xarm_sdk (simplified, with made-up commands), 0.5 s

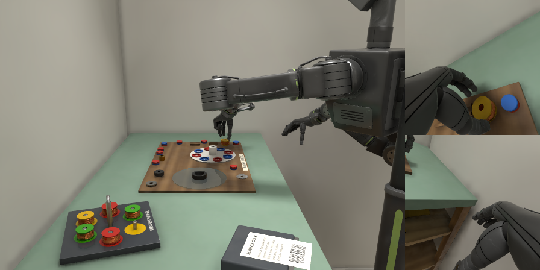R 431 -147 13, 20 29 -93, 98 -5 20, 81, tips 13 -10 103, 18 89 104, 3 90 105, -11 90 102, -24 88 86. L 564 127 47, 0 0 -100, -96 28 0, 48, tips 12 -9 105, 20 -69 105, 5 -69 105, -8 -34 56, -18 -33 50. Base. Camera -411 1044 430, 75 -61 -27, -63 -77 -1
right.set_servo_cartesian([430.5, -147.0, 13.1, 168.1, -17.2, 90.5])
right.set_gripper_position(850)
right.move_thumb(12.5, -10.4, 103.3)
right.move_index(17.7, 89.0, 104.3)
right.move_middle(3.3, 89.6, 105.3)
right.move_ring(-10.5, 89.9, 102.2)
right.move_little(-23.7, 87.9, 85.8)
left.set_servo_cartesian([564.0, 126.7, 47.1, -179.8, -0.1, -106.0])
left.set_gripper_position(503)
left.move_thumb(12.2, -9.1, 104.7)
left.move_index(20.4, -69.4, 105.4)
left.move_middle(5.5, -69.4, 105.2)
left.move_ring(-8.4, -33.7, 55.5)
left.move_little(-18.2, -32.7, 49.6)
base.move(0.0, 0.0, 0.0)

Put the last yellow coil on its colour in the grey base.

right.set_servo_cartesian([430.6, -147.2, 13.0, 168.0, -17.2, 90.5])
left.set_servo_cartesian([563.9, 127.2, 33.2, -179.9, -0.1, -106.0])
left.move_thumb(12.3, -9.2, 104.6)
left.move_index(20.4, -68.8, 105.4)
left.move_middle(5.4, -69.3, 105.3)
left.move_ring(-8.5, -33.7, 55.5)
left.move_little(-18.1, -32.8, 49.4)
